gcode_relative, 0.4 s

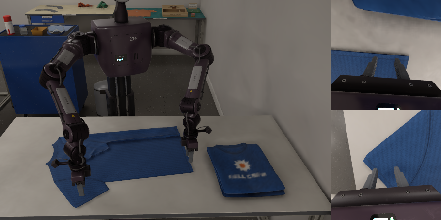R 587 -345 842, 0 0 -100, -98 21 0, 42. L 557 173 842, -1 0 -100, 98 -21 -1, 44. Base. Camera 1554 -364 1753, -80 33 -50, 37 93 1

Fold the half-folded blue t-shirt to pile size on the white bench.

T1 G91 G1 X15.3 Y-16.5 Z-10.1
T2 G91 G1 X26.2 Y-16.6 Z-8.9 A-0.2 B-0.1 C-0.2 S43.7
